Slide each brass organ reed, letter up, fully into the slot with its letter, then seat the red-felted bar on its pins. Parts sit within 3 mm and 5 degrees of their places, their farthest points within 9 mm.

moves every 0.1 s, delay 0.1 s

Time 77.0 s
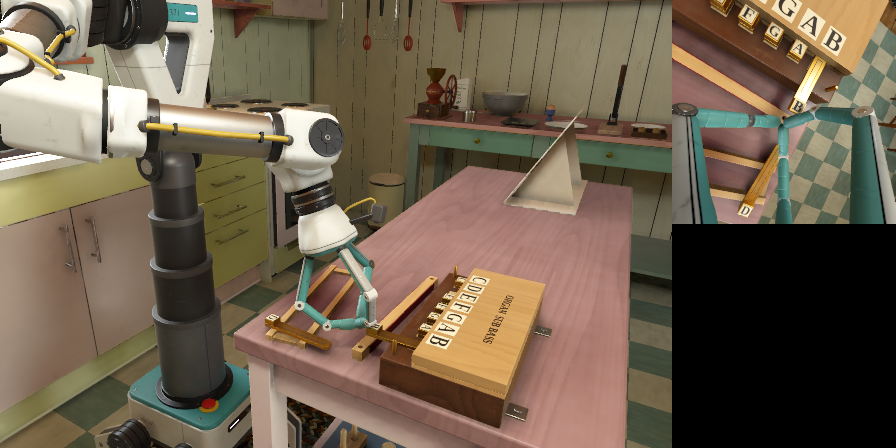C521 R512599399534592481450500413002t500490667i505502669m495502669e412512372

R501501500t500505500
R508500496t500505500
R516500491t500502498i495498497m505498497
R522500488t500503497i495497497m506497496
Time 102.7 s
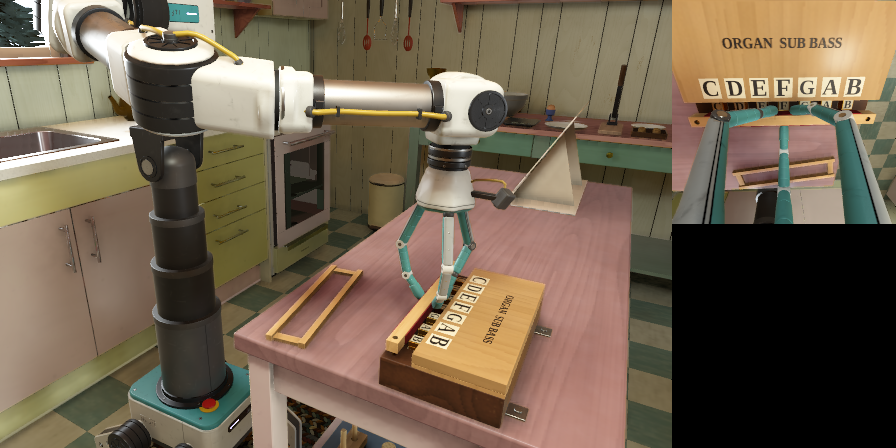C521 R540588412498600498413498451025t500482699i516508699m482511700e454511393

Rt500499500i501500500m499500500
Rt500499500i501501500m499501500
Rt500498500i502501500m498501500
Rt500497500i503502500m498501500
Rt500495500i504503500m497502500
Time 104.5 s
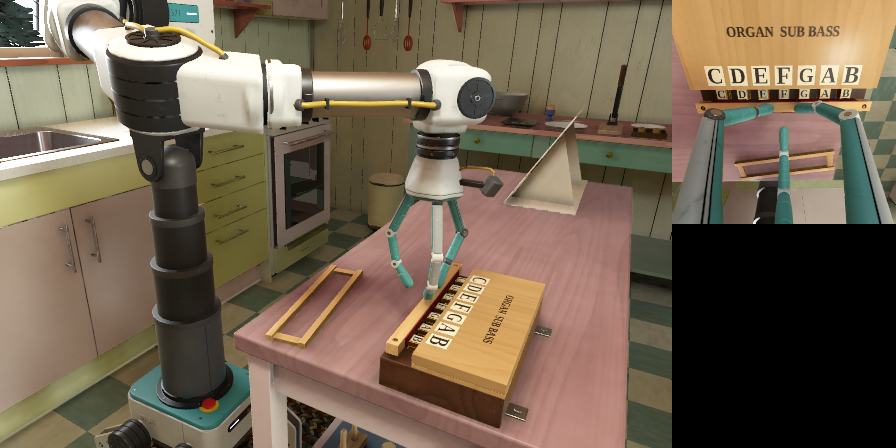C521 R536585414500600499413500451038t500476699i521512699m478513700e451511390

R499514502
R500513502
R500513501
R499513501
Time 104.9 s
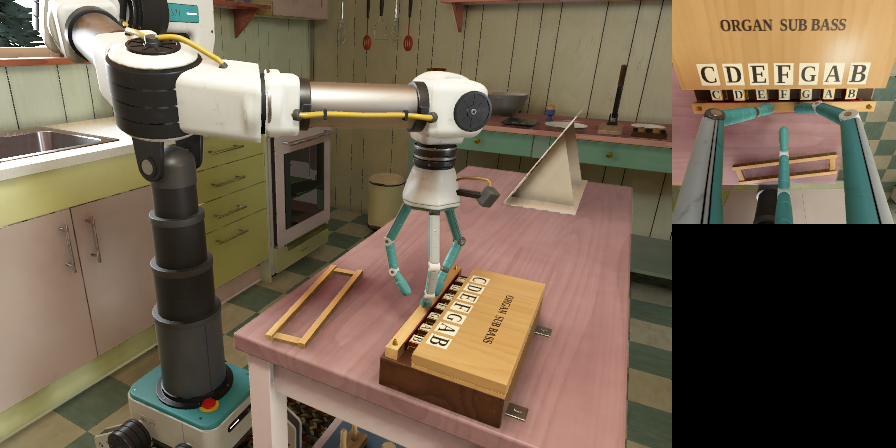C521 R536588415500600500413500451037t500477699i521513699m478513700e451512390

R499515501t500498501
Ri500499501
Ri500499502
Rt500496502i500498502
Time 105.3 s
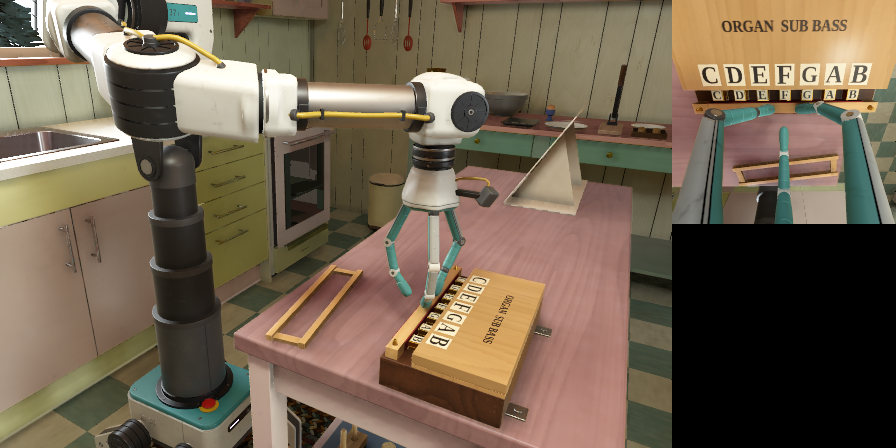C521 R536588415501600499413501451037t500477698i521514698m478513700e451512390

hold
Rt500495502
Ri501497502
R498514500t500491503i504499503m498501500
R498508500t500488503i506500503m497502500
R498501501t500487503i507501503
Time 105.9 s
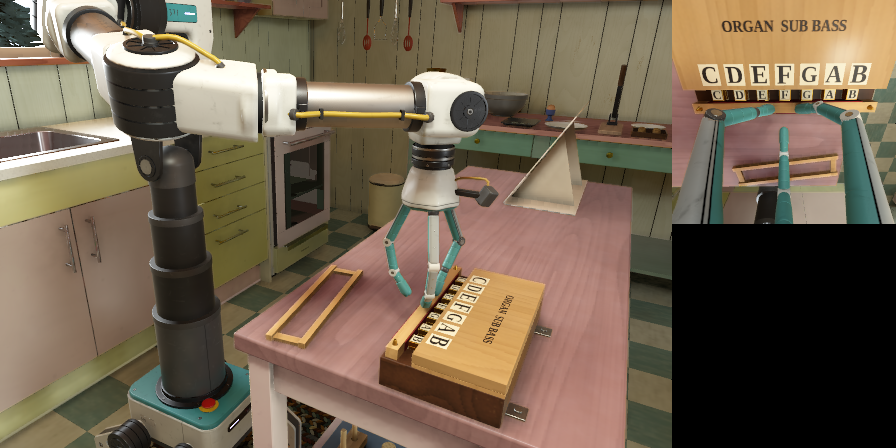C521 R536588414501600499413501451038t500476699i521512699m476514700e450512390

R499491501t500486502i508502503
R499480502t500487501i509503502
R497468503i506503501
R495459505t500505499i499501499
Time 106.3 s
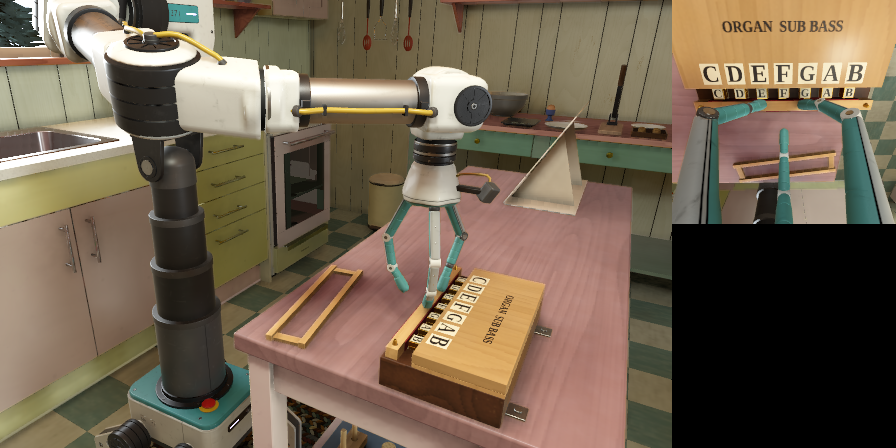C521 R536584415500600500413500451055t500462701i530515701m475515700e450510389

R493463505500500500500t500508499i496500498
R494471504
R495483503
Rt500501500
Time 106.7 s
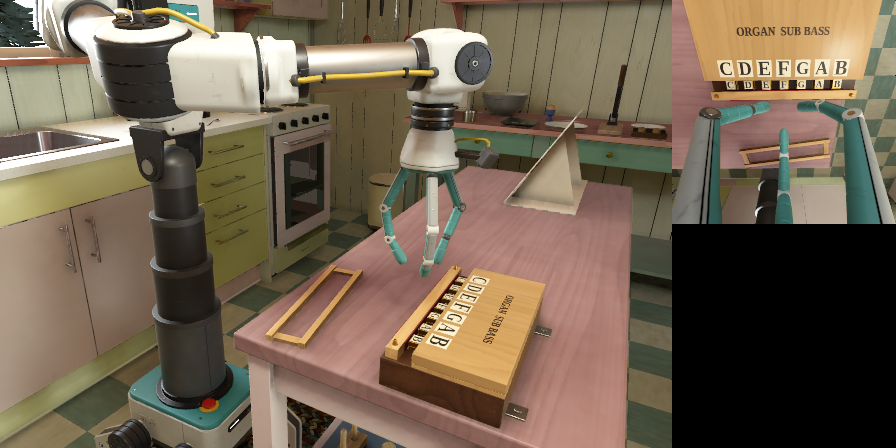C521 R534574415500600500413500451047t500469700i526515700m475515700e450506387

hold
hold
hold
hold
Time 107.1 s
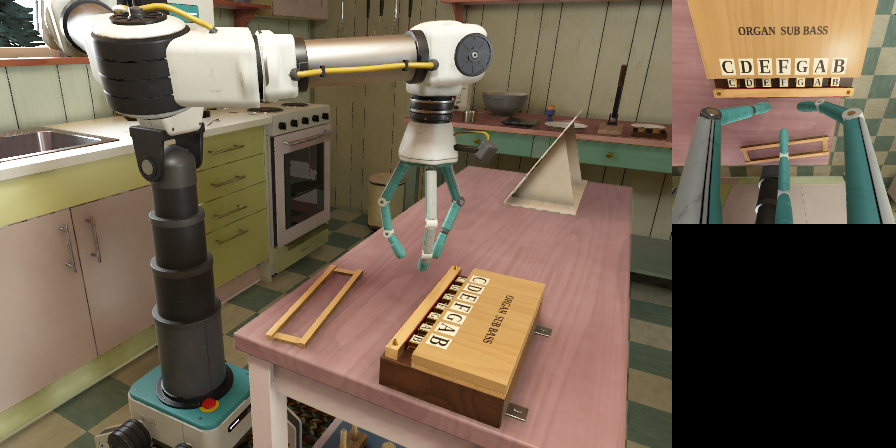C521 R534573416500600500413500451047t500470700i526515700m475515700e449505387

hold
hold
hold
hold
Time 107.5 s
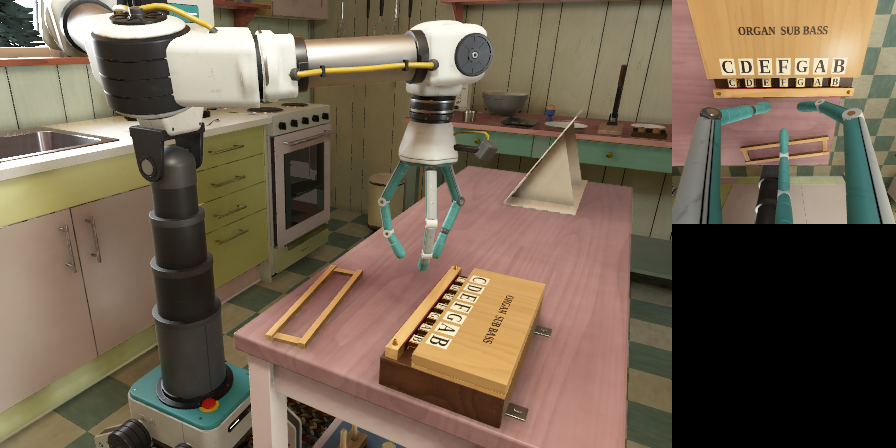C521 R534573416500600500413500451047t500470700i526515700m475515700e449505387

hold
hold
hold
hold
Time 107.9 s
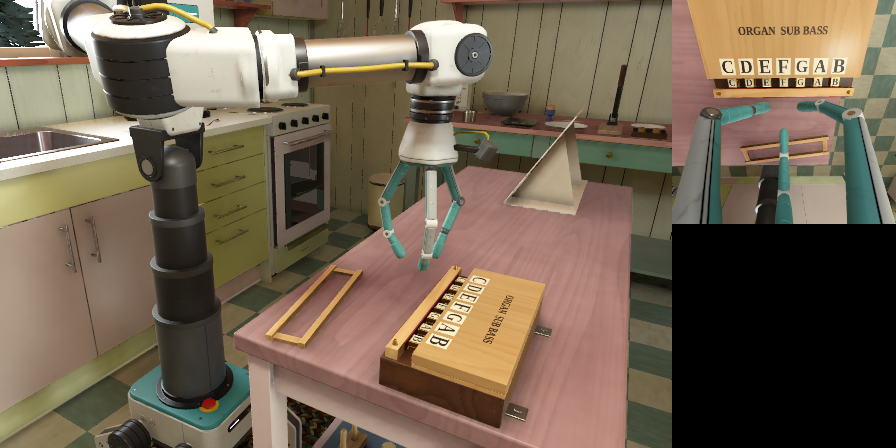C521 R534573416500600500413500451047t500470700i526515700m475515700e449505387

done
